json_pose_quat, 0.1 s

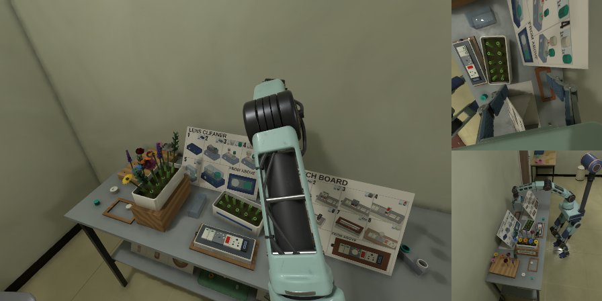R 645 -126 1045, 0 0 -100, 91 -42 0, 97. Base. Camera 7 123 1536, 81 -11 -57, -14 -99 0
{"arm": {"position": [0.645, -0.126, 1.045], "rotation": [0.001, -0.843, -0.538, -0.003], "gripper": 0.097}, "base": [0.000, 0.000, 0.000]}

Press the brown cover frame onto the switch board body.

{"arm": {"position": [0.665, -0.173, 1.042], "rotation": [-0.002, -0.843, -0.538, -0.005]}}
